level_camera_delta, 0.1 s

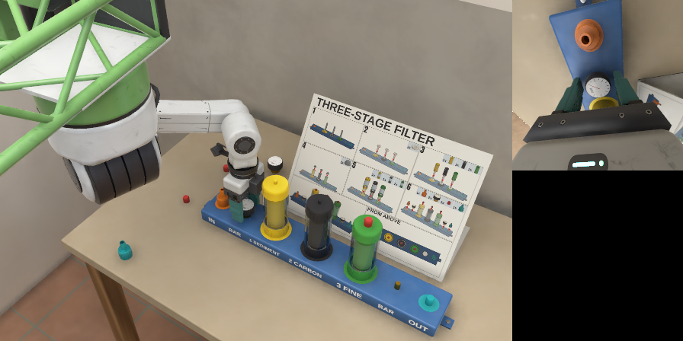R -54 943 898, 0 100 0, 57 0 82, 57. Base. Camera 1002, -2 68 74, 100 3 0

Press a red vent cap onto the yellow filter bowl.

R500500500500500500500 B500500500
